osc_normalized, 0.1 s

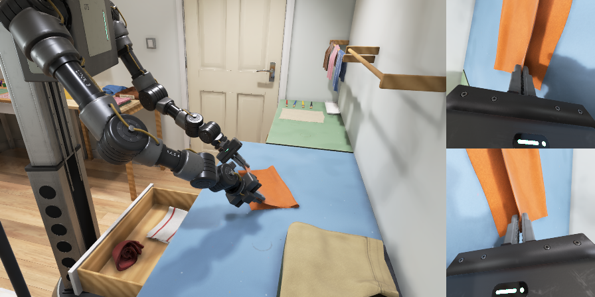R 673 -218 832, 67 38 -64, 67 6 74, 7. L 649 12 835, 73 -27 -63, -67 -6 -74, 2. Base. Camera 515 -1039 1410, 3 91 -42, 100 -3 0

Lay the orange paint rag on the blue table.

[0.011, 0.003, 0.011, 0.000, 0.000, 0.000, 0.60, 0.011, 0.000, 0.011, 0.000, 0.000, 0.000, 0.52, 0.000, 0.000, 0.000]
